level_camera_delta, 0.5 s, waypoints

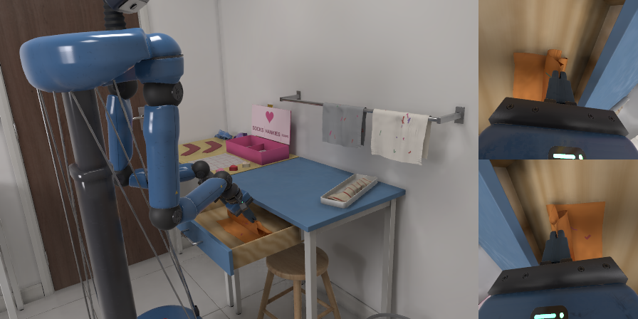R 2 674 1421, 45 85 28, -73 53 -44, 2. L -91 674 1575, 45 85 28, 72 -53 44, 2. Base. Camera 1431, -2 29 96, 100 7 0

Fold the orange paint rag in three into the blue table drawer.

R479524488500500499501 L480525488501500499501 B500500500
